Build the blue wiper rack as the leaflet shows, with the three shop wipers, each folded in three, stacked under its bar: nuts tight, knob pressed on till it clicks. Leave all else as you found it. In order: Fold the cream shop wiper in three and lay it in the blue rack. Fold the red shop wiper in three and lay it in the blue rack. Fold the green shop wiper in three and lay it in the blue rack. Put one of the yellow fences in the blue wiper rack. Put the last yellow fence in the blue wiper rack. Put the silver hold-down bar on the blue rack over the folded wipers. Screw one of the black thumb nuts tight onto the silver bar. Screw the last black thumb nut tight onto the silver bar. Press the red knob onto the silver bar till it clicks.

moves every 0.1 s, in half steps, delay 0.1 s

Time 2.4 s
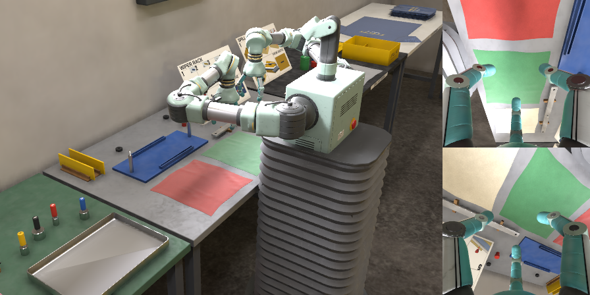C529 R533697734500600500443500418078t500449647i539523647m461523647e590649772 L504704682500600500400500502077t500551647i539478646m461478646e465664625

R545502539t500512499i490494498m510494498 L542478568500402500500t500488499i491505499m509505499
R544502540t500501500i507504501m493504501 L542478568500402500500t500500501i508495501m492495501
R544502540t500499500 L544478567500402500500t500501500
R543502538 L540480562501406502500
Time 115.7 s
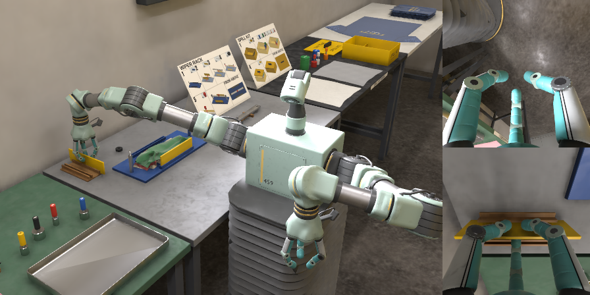C529 R363738671500600500543499410018t500483646i515509647m485508647e424666639 L549714491500600500583500444031t500523647i520488647m479488646e617670481

Rt500505500i495497500m505497500
Rt500505500i495497500m506497500
Rt500505500i495497500m501499499
Rt500506500i499500500
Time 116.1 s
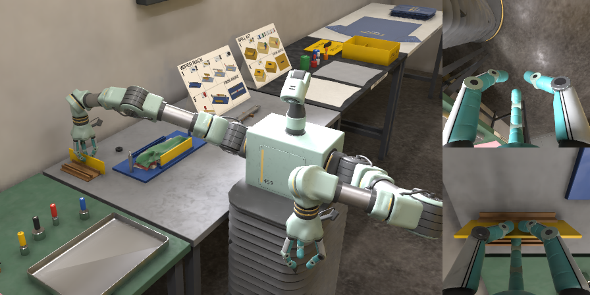C529 R363738671500600500543499410009t500488647i511506647m489506648e424666639 L549714491500600500583500444031t500523647i520488647m479488646e617670481

Rt500506499
Rt500507499i500501499
Rt500509495i487493493m514492493
Rt500516489i477487484m524486484
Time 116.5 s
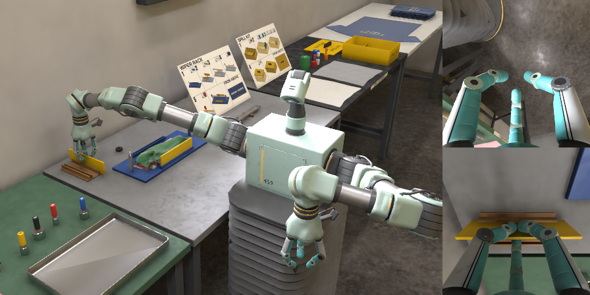C529 R363738671500600500543499410006t500493647i509505647m487508648e424666639 L549714491500600500583500444031t500523647i520488647m479488646e617670481

Rt500521484i471483476m531481475
Ri473485478m530481476
Rm530482477
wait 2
R504494499
